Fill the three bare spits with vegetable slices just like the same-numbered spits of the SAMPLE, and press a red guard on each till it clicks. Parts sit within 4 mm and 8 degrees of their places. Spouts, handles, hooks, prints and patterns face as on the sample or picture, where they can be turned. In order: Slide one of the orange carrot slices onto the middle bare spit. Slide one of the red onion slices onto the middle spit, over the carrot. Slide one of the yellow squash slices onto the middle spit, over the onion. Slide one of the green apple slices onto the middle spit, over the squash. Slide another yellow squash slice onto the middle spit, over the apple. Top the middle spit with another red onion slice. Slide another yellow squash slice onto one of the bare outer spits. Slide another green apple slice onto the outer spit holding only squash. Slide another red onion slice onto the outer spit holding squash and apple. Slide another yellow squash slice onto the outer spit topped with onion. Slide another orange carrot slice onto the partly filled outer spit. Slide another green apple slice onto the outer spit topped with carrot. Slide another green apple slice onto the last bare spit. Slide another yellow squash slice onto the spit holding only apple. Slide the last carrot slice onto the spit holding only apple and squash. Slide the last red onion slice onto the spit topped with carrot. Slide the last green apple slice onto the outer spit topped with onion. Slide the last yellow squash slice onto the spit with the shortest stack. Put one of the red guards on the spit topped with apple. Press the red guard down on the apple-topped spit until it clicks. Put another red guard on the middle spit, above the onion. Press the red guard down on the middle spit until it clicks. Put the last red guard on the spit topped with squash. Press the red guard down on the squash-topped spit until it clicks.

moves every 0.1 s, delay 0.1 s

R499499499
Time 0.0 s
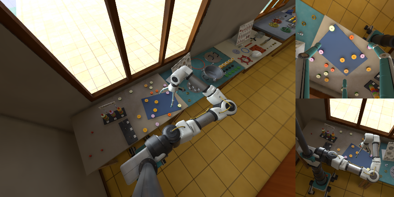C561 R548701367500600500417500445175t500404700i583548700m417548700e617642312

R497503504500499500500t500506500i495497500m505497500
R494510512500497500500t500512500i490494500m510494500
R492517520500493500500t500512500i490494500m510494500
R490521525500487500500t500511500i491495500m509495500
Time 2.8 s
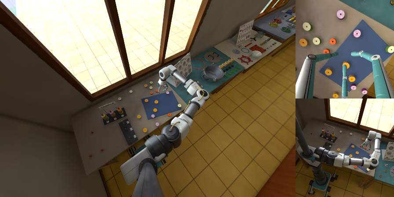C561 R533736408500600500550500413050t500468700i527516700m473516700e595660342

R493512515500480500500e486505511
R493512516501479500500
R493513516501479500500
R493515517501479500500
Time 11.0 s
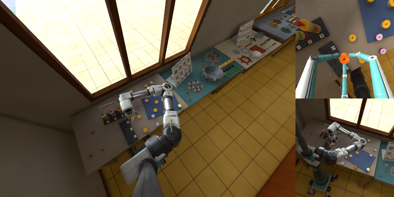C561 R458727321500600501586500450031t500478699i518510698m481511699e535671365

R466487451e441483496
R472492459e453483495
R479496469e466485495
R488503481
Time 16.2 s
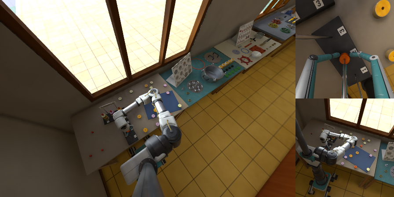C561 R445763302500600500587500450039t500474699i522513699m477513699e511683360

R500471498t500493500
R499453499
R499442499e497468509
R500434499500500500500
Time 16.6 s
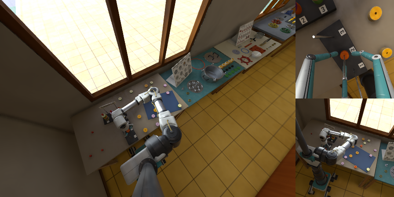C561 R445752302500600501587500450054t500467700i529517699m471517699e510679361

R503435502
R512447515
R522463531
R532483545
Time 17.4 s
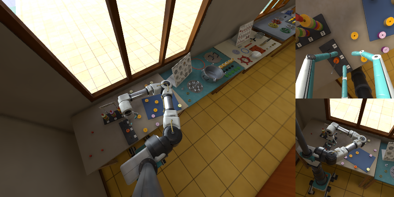C561 R460730323500600500587500450054t500467700i529517699m471517699e533664367

R540509550
R541509549
R542509549e564491482
R543508548
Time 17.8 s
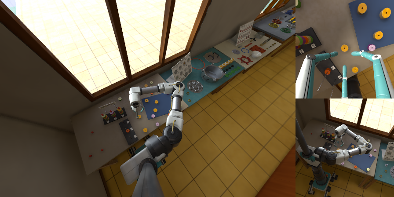C561 R474733340500600500587500450054t500467700i529517699m471517699e557663363

R543508548
R544509547
R545509547
R546509546
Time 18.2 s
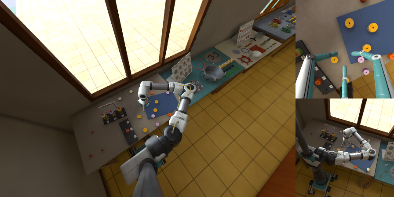C561 R489737358500600500587500450054t500467700i529517699m471517699e576660356

R546508545
R547509544
R547508544
R548508543
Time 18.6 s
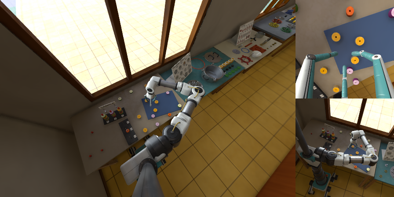C561 R506740374500600500587500450054t500467700i529517699m471517699e588659348

R549508543
R550508542
R550509541
R551508540
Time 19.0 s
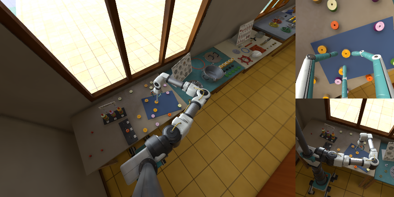C561 R523743390500600500587500450054t500467700i529517699m471517699e596657342

R551509539
R552508539
R552508538e503497498
R550508536
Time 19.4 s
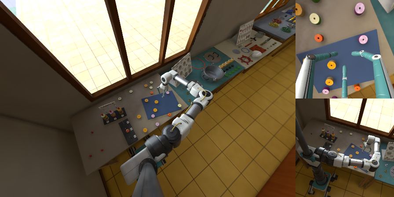C561 R541747404500600500587500450054t500467700i529517699m471517699e599657338

R547509533
R539510526
R529511518
R516510509
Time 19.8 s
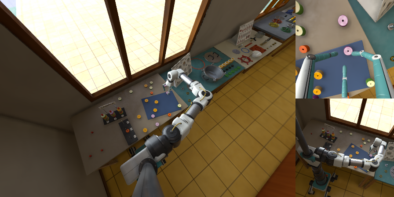C561 R557751415500600500587500450054t500467700i529517699m471517699e598657338

R506509503
R500507499
R499505498
hold
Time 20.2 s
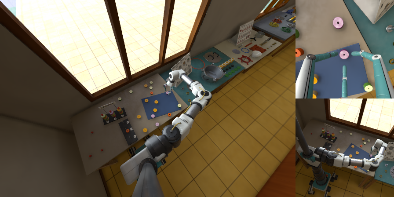C561 R560755417500600500587500450054t500467700i529517699m471517699e598658339

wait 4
R499498499
hold
hold
R499507499t500502500i498499500m503499500
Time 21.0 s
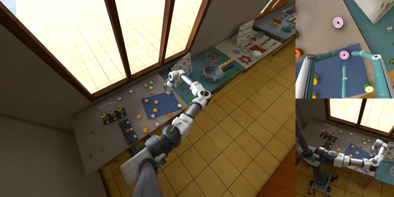C561 R560756417500600500587500450054t500467700i529517699m471517699e598658339

R499515499t500507498i492496498m508495498
R499520499t500502500i498499500m502499500
R500518499t500505499i494496499m506496499
R500512499t500502501i499499501m502499501
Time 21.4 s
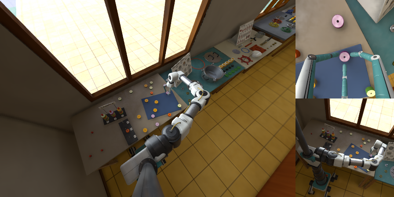C561 R559761418500600500587500450045t500471699i525514699m475514699e596659340

R500507498t500504501i498498501m503498501
Rt500503501i498499501m503499501
R499500498t500504500i496498500
Rt500504499i495498499m505497499
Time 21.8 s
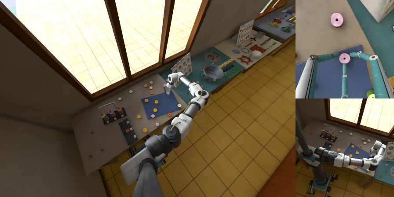C561 R560764418500600500587500450037t500475700i522512699m479512700e596660340

Rt500508498i490494497m510493497
Rt500509497i488493496m513492495
R499497498
R495487495
R488476490i488493496
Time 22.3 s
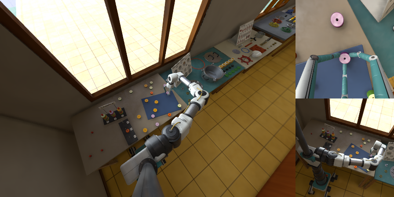C561 R559764417500600500587500450034t500477699i521512699m480511699e596660340

R474471480t500509498i487493496
R460474470
R451480464m512492496
R448483461
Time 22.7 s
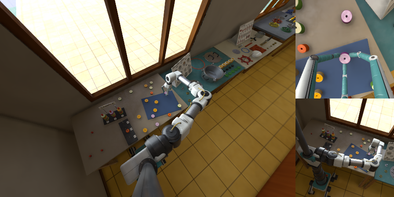C561 R550755411500600501587500450033t500477699i520511699m480511699e598658339

R448485460
R448484459
R448484458
R449484457e491499509
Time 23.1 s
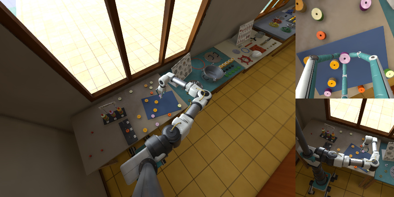C561 R531750397500600501587500450033t500477699i520511699m480511699e597658339

R451485457
R451485456
R452485455
R452485455
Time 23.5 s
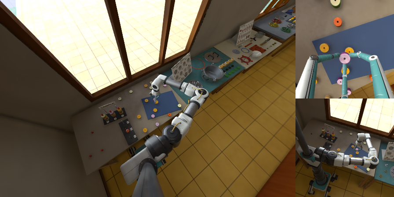C561 R514745383500600501587500450033t500477699i520511699m480511699e594658343

R453485454
R453485454
R454484453e472503519
R455484452e468502520
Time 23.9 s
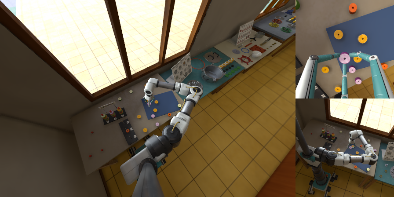C561 R498740367500600501587500450033t500477699i520511699m480511699e586660349

R455485451e464502521
R456485451e459502521
R456485451
R457485450
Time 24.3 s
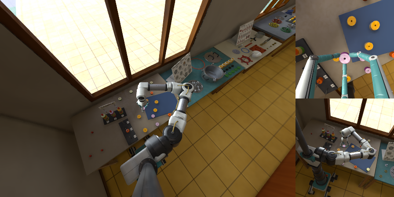C561 R482735351500600501587500450033t500477699i520511699m480511699e572661357

R458485449
R459485449
R460485449
R460485448
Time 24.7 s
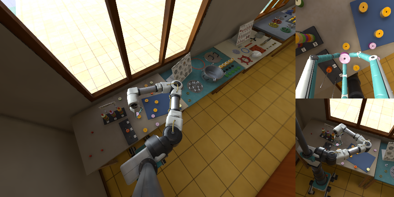C561 R468730333500600501587500450033t500477699i520511699m480511699e552662364

R461485447
R462485446499500500500e434496501
R464486448
R466488451
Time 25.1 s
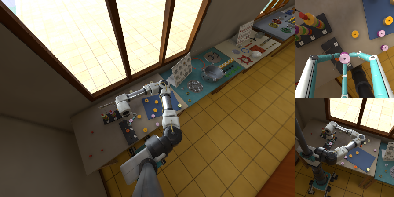C561 R454725315500600500587500450033t500477699i520511699m480511699e528662367

R473492459
R480497469
R489503482
R495507491
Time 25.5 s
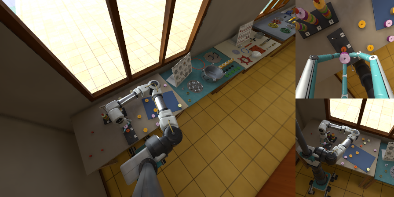C561 R446723302501600500587500450033t500477699i520511699m480511699e509661365

R499508497
R500506499
R500504499
R500503498
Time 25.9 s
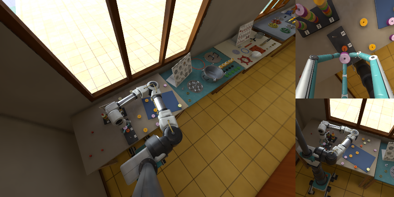C561 R445726301500600500587500450033t500477699i520511699m480511699e507662364

hold
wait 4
R499500499
hold
hold
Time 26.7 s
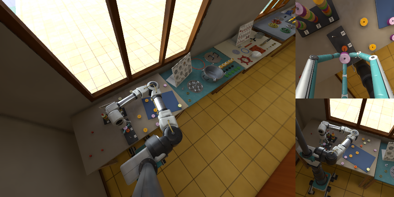C561 R445726301500600500587500450033t500477699i520511699m480511699e506663364

hold
R499502499
R499504499
R499506499
R499506499
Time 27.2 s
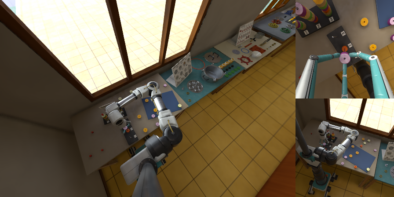C561 R445727301500600500587500450033t500477699i520511699m480511699e506663364

R500507499
R500509498
R500516498
R500525498
